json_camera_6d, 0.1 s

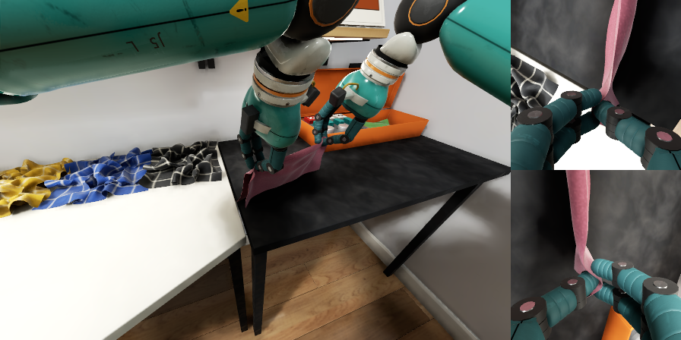R 163 -75 401, -25 55 80, -53 -77 36, 0, tips 0 -6 146, 12 4 147, -12 5 147. L 4 -16 313, -14 49 86, 56 75 -34, 0, tips 0 7 146, 12 -3 148, -12 -3 147. Base. Head -15 35. Camera 296, 0 -82 -57
{"right": {"position": [0.163, -0.075, 0.401], "rotation": [-0.811, 0.328, -0.484, -0.528, -0.767, 0.364], "gripper": 0.000, "thumb": [0.000, -0.006, 0.146], "index": [0.012, 0.004, 0.147], "middle": [-0.012, 0.005, 0.147]}, "left": {"position": [0.004, -0.016, 0.313], "rotation": [0.815, -0.436, 0.383, 0.562, 0.755, -0.337], "gripper": 0.000, "thumb": [0.000, 0.007, 0.146], "index": [0.012, -0.003, 0.148], "middle": [-0.012, -0.003, 0.147]}, "base": [0.000, 0.000, 0.000], "head": [-0.260, 0.612]}

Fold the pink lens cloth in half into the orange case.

{"right": {"position": [0.160, -0.078, 0.401], "rotation": [-0.803, 0.340, -0.489, -0.536, -0.771, 0.345], "gripper": 0.000, "thumb": [0.000, 0.012, 0.136], "index": [0.012, -0.010, 0.140], "middle": [-0.012, -0.009, 0.140]}, "left": {"position": [0.003, -0.017, 0.311], "rotation": [0.810, -0.439, 0.389, 0.566, 0.757, -0.326], "gripper": 0.000, "thumb": [0.000, -0.012, 0.136], "index": [0.012, 0.012, 0.140], "middle": [-0.012, 0.011, 0.140]}, "base": [0.000, 0.000, 0.000], "head": [-0.260, 0.612]}
